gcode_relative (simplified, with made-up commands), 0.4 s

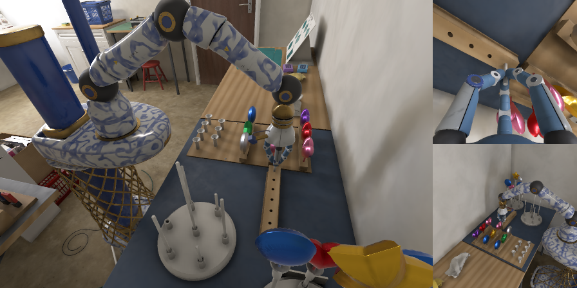R 633 2 87, 0 0 -100, 0 100 0, 3, tips 0 -9 148, 9 4 148, -9 4 148. Base. Camera 601 -533 600, -23 73 -64, 97 24 -7

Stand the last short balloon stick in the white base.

G91 G1 X0.1 Y0.1 Z7.7 A0.0 B0.0 C0.0 S0.0
M100 (index) -1.2 -0.1 -1.0
M100 (middle) 1.1 -0.1 -1.8
